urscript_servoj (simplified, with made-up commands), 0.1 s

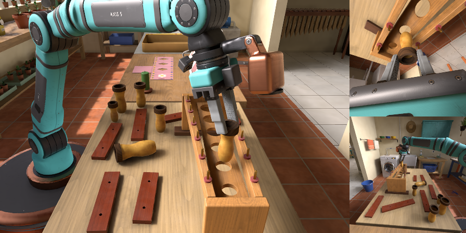R joints 43 23 61 0 75 0, 723 -608 243, 26 -23 -94, 67 74 0, 40. Camera 581 -1049 506, 7 87 -48, 100 -8 0
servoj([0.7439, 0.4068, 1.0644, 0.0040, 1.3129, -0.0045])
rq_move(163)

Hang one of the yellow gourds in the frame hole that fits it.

servoj([0.7433, 0.3959, 1.1594, 0.0013, 1.2293, -0.0043])
rq_move(184)
